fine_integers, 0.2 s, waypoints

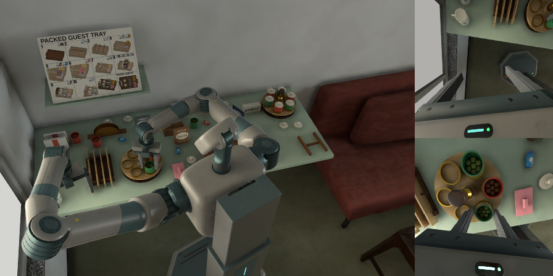R 484 114 74, 0 0 -100, -61 -79 0, 58. L 345 495 290, 0 0 -100, 0 -100 0, 128. Base. Camera -576 509 1558, 54 -38 -75, -54 -84 4
48445,11419,7376,-29735,10095,-53,5821,34471,49476,28978,31395,2,-31,12800,0,0,0

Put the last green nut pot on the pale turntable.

48396,11410,7380,-29751,9990,-16,5822,34478,49445,28986,31405,10,-12,12800,-24,69,8
